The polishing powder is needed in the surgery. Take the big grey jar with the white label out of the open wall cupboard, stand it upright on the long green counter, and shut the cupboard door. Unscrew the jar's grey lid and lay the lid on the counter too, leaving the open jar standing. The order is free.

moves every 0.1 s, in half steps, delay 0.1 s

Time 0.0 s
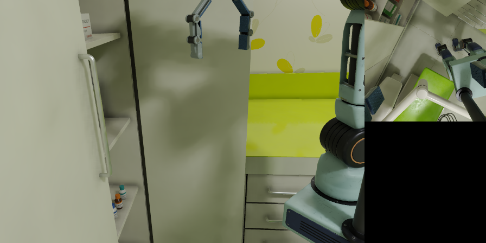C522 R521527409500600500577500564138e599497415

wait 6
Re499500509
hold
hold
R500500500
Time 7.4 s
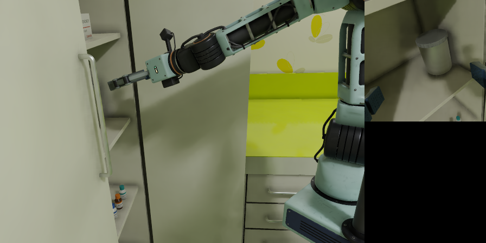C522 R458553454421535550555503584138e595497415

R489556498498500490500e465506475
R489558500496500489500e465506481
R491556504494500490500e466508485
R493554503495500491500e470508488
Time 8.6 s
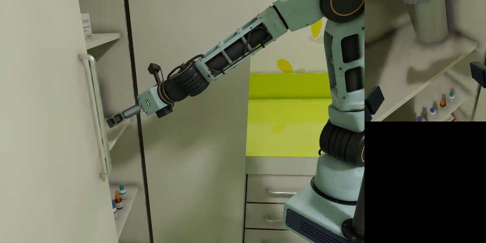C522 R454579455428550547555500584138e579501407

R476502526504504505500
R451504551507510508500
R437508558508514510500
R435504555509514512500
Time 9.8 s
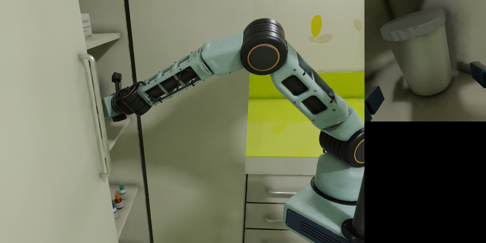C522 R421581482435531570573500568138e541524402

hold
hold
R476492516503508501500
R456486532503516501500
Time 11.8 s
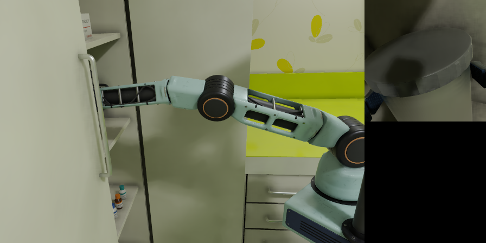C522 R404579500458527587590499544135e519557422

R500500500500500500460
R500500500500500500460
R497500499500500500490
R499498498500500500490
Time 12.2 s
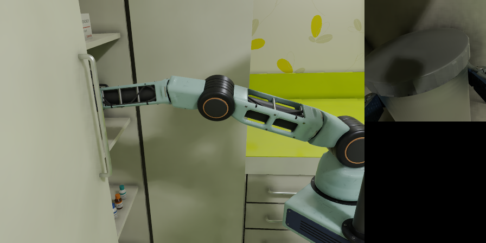C522 R404579500458527587590499544114e519557422

R502482493500500500490
R504468488
R506464487
hold
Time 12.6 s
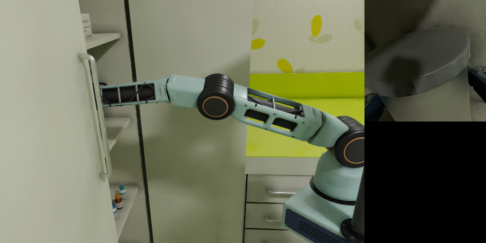C522 R404577498458528587590499544114e519556421

R504486499
hold
hold
hold
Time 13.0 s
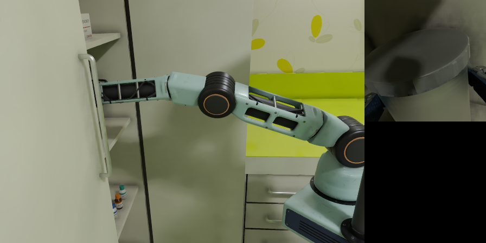C522 R404575498458528587590499544114e520554421

hold
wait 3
R506490498
R505488496
hold
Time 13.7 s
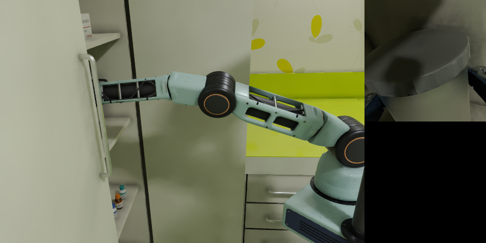C522 R404575498458528587590499544114e520554421

R503492497
hold
hold
R508488488498490501500
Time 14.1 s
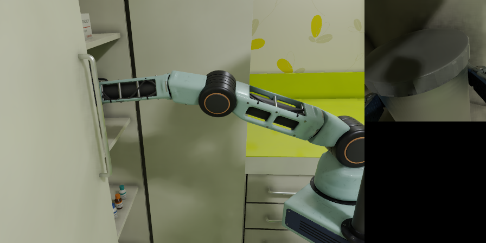C522 R404574498458528587590499544114e520554421

R513484473496476500500
R530478465492470497500
R541484463486468492500
R551490470485468489500
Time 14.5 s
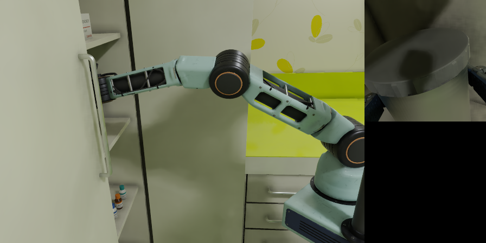C522 R407573494446530578582500557114e528538416

R556492474487468488500
R564490478487468488500
R567490479488468485500
R563484480491470486500
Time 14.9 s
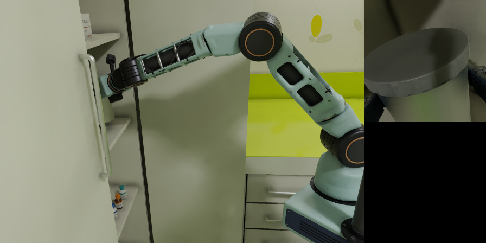C522 R418572488431543559565500576114e546518419

R550480479492470490500
R540474476493468492500
R532466477496468495500e565482565
R527460477497470499500e561490558
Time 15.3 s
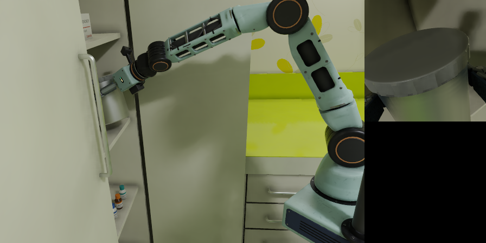C522 R430570483424552538545500589114e564508433

R531458469498470501500e564490555
R542456471499470503500e569490546
R550454468499472503500e573492539
R561460470501478502500e575492529
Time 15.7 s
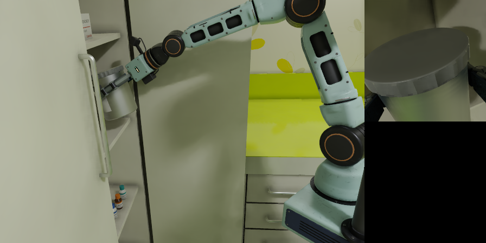C522 R437564478418553520523500597114e578506444

R568470472499484503500e577490518
R575476473499486503500e580492512
R577478477499488503500e579494504
R578480479498490501500
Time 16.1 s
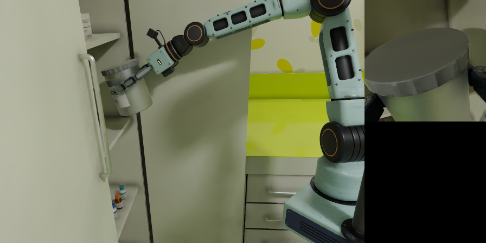C522 R452559472415553509510500599114e596503447

R582482479498492501500
R586484478498492501500
R594486477498490501500
R600484477498490501500
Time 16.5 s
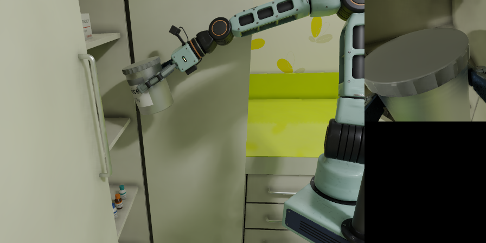C522 R468558468415553504505500600114e614503447

R608486476498490501500
R608488476499490503500
R610490475499488503500
R610490475498486501500
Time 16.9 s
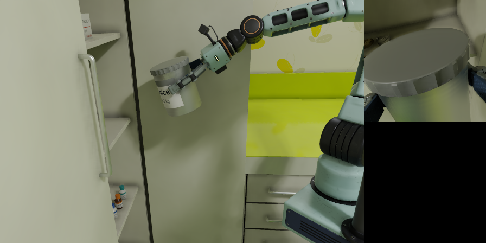C522 R493559463416554498497500600114e638510447

R610492475498482501500
R610494473499480503500e603584501
R610494475500478504500e598592499
R612494474498476505500e590600500
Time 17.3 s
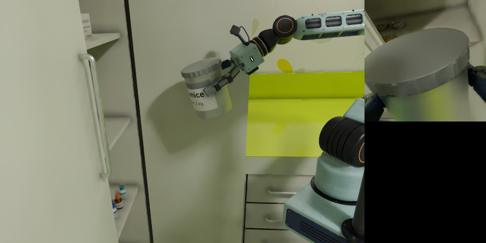C522 R513560459416554489487500599114e661525447

R612498479498476505500
R611500488498480505500
R611498498497484508500
R610498514497492510500
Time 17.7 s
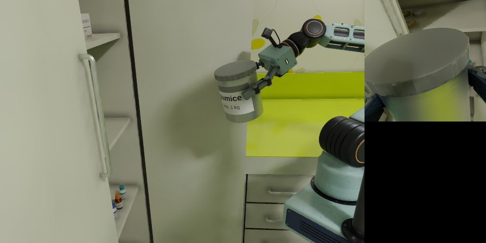C522 R540562454418551473469500595114e679547445

R608496531497504510500
R602494549496516512500
R593494559496526512500
R584494569498534511500
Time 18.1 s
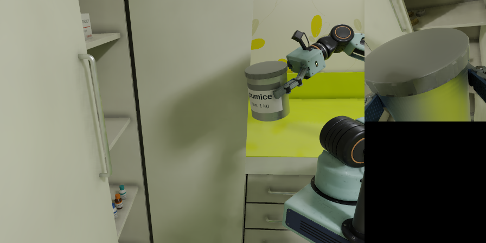C522 R562563461414545474471500596114e690567434

R573494568499536509500e514534420
R567496569499536509500e508522424
R562500568500536511500
R562504573502538510500
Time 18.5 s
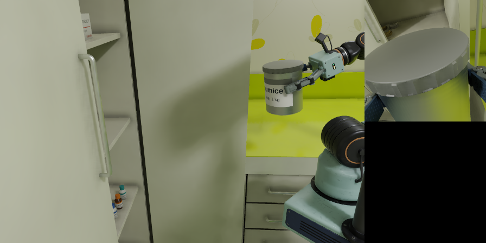C522 R578565476408539497497501600114e694576417

R559508570501538508500
R554512569500538506500e499522451
R555518571502538506500
R556524573502538506500
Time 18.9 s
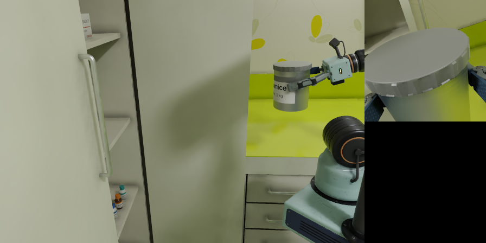C522 R589568492409533523525501597114e694581405

R556530573502538506500
R556538573503538503500
R557546577503538503500
R556552573501534504500
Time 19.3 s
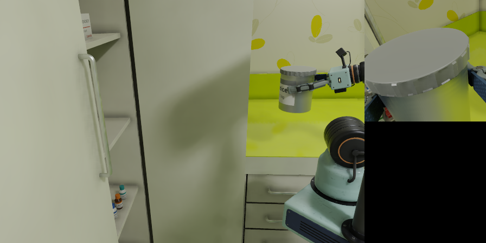C522 R601577509418529549551500586114e692582397

R555560571501532502500
R551562566501530502500
R548566565500528500500
R545570562500526500500
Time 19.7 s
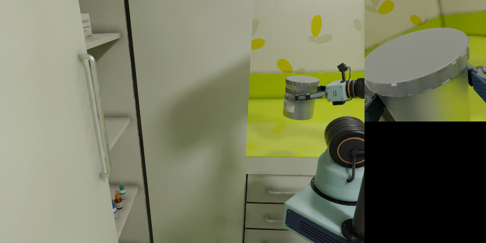C522 R612591525432527568571501571114e692581396

R544574560500524500500
R543576556500522500500
R541578551499520498500
R531574542499516498500
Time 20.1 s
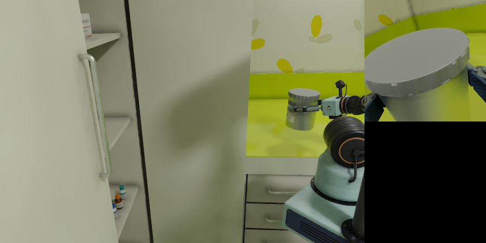C522 R622609539445527579582500557114e693579403

R524570534500512500500
R514556520498506501500
R508538510
R503512503
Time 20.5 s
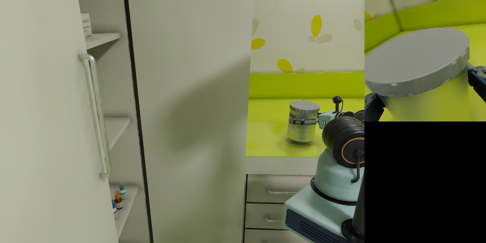C522 R627626547452527584587500549114e694584410

hold
hold
hold
hold
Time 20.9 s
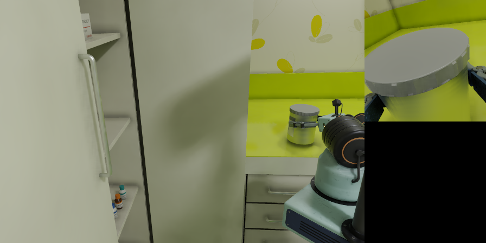C522 R628629548453528584587500549114e694585411

R497496499
hold
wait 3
R499500498
R499504498
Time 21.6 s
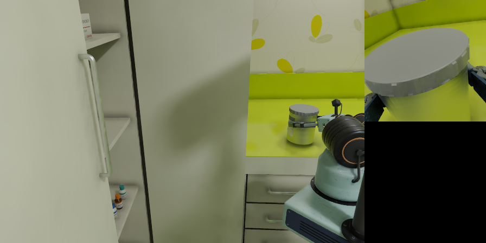C522 R627629548453528584587501549114e694585411

R499508498
R501506497
R501506497
R501510497
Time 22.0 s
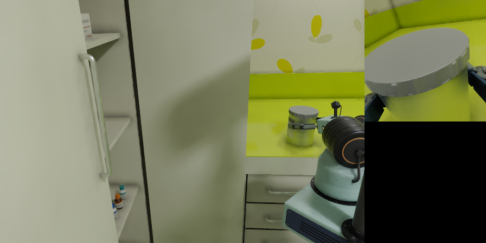C522 R627631548453527584587500549114e694587412

R502496499500500500500
hold
hold
hold
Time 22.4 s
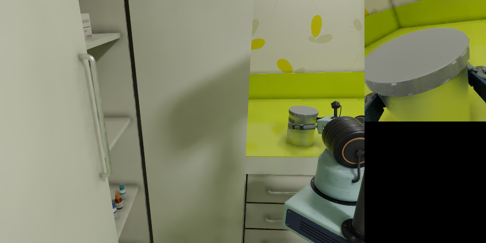C522 R627631548453527584587500549114e694587412

R499496498
hold
R499500498499500503523
hold
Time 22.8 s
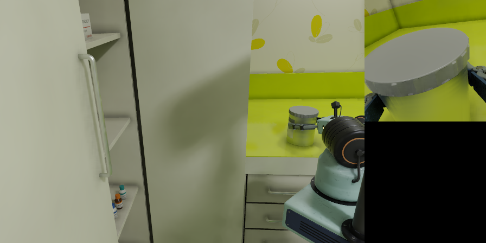C522 R627631548453527584587499549114e694587412

R499500498
hold
hold
hold
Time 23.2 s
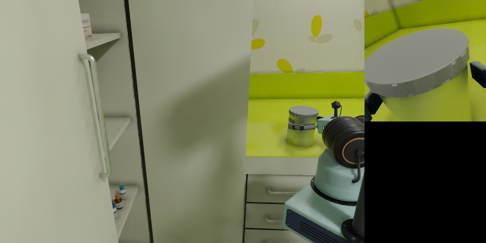C522 R627630548453527584587501549137e694587412

R500500500499500498500
R500496500489500494500
R499490498476500488500
R500484500468500484500
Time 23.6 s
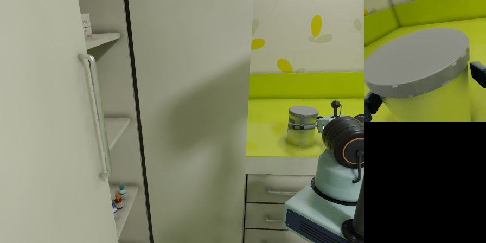C522 R627630548453531583587501549137e694581414

R498482501468500482500
R498484501468500482500
R500482500467500481500
R500482500467500481500
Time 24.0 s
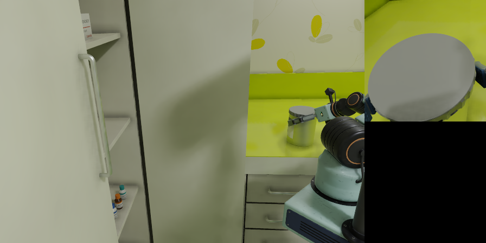C522 R627627548459555572587501549137e684546424

R499482498467500481500
R501484497468500482500
R502484499468500482500
R502484499467500481500
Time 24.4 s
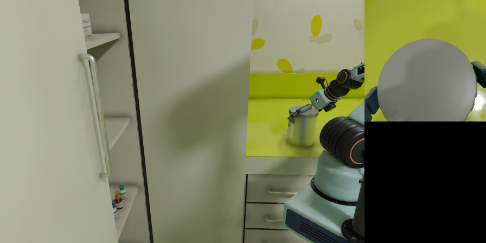C522 R627623547469577556587501548137e668527433

R500482500467500481500
R499482498468500482500
R501482497468500482500
R502482499467500481500
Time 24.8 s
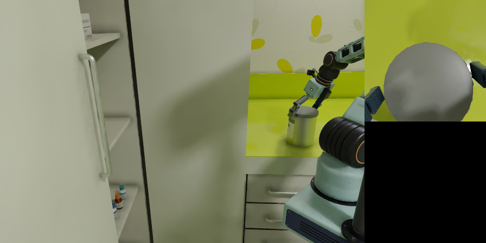C522 R627619547480592535588501548137e656520443

R500484500467500481500
R500484500467500481500e469516565
R501484497467500481500
R501490497476532488500
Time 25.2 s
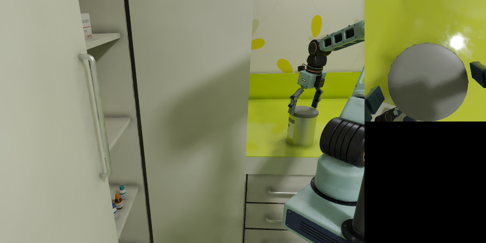C522 R628615547492599514588500548137e648520456

R500496500490574495500
R502500499497596499500e472488506
R502500499500602500500
R500502500500604500500
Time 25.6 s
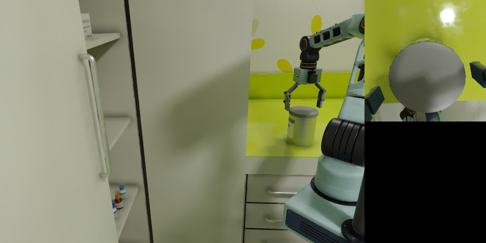C522 R628613546500600500600500504137e641520463

R498500501500604500500e474488499
R500500500500602500500
R502500499500604500500
R500500500502604499500e477490500
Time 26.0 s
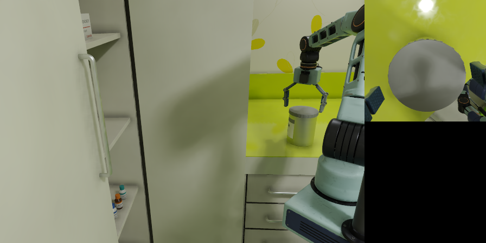C522 R628613546500600499572499431137e635518463

R500500500502604499500
R500500500500602500500
R498500501500600500500
R500500500500604500500e481494501
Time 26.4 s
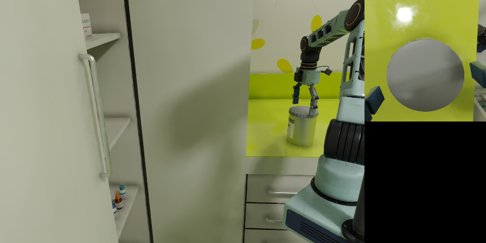C522 R628613546500600500501500400137e629516463

R499500498500602500500
R502500499500572500500
R498500501500528500500
hold
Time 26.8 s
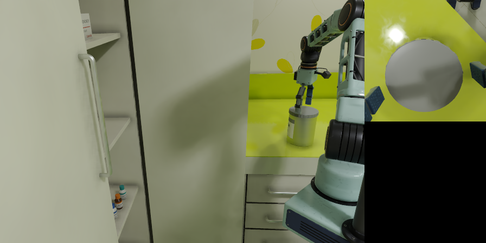C522 R628613546500600499436500423137e624515464

hold
hold
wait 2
R501502502
hold
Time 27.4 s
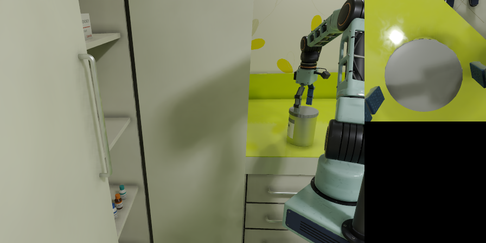C522 R628613546500600500435500424137e624514464

hold
hold
R505536496
R509574495502500499492
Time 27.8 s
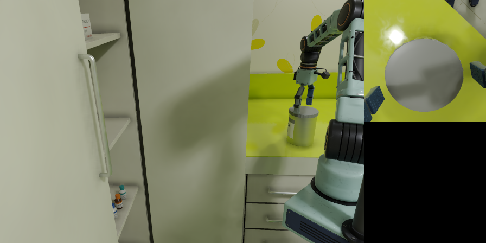C522 R628613547500600500435500424137e624515464

R507588495e517520521
R502582499500500500485
R501572497
R500556500
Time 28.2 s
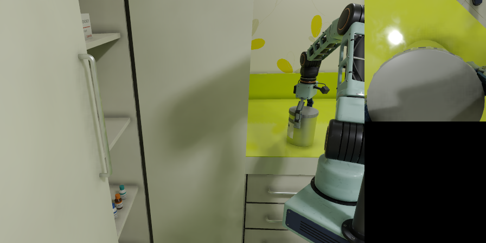C522 R629631546500600500435500424122e627519469

R500540500
R499546498500500500500
R501546497
hold
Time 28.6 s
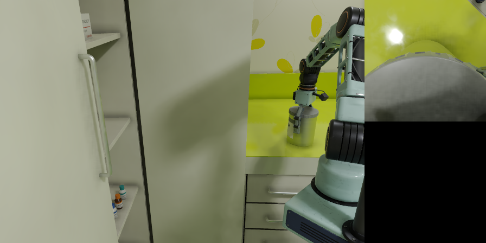C522 R629635546500600502434501424126e627521471

hold
R500546496496500501492
R500548494
R500548494496496500500
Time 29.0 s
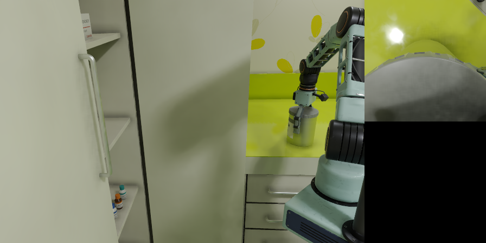C522 R629636546500600502434502425126e627521471

R500550494496492500500
R500550494496488500500
R500550494496486500500
R500550494496486500500
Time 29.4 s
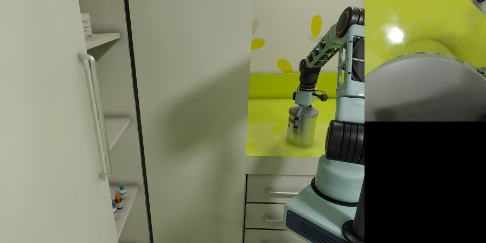C522 R629636546500600502435502424126e627521471

R500550494496486500500
R500550494496486500500
R500550494496484500500
R500550494496484500500
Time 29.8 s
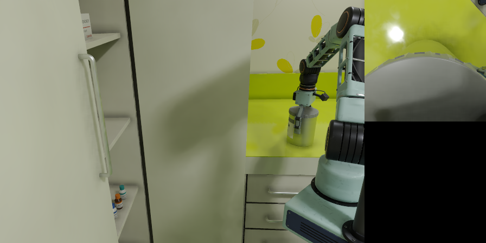C522 R629636546500600502439502421126e628521471

R500550494496484500500
R500550494496484500500
R500550494496482500500
R500550494496480500500e518518513
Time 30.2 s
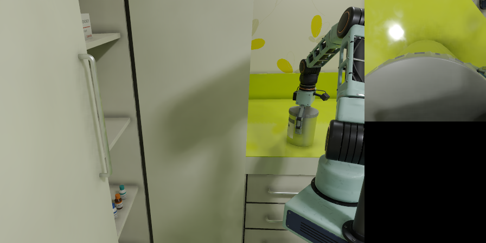C522 R629636546500600502444502417126e628521471

R498550494496478500500
R498550494496474500500
R498548494496470501500
R498548494496464500500
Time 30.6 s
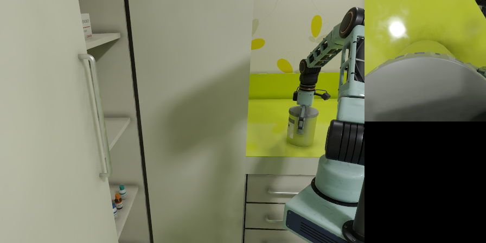C522 R629636546500600502453502412126e630521471

R500546494496456500500
R498544494496444500500
R500544494496434500500
R500542494496424500500e531522508
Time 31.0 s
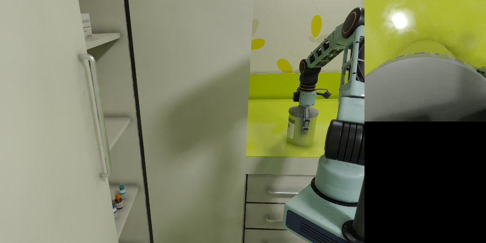C522 R629636546500600502484502401126e632522470

R500540496496424500500e533524509
R500540494496450500500
R500540494496482500500
hold
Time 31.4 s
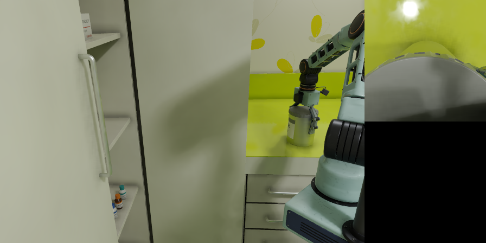C522 R629635546500600502531502405125e637524470

hold
R500506494496498500510
R500472496
R502436499
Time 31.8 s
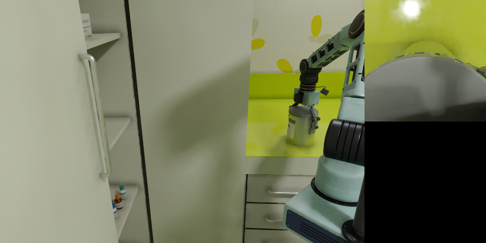C522 R629635546499600501532501405126e637523469

R500408500e492474473
R500422500
R501440502
R500468500
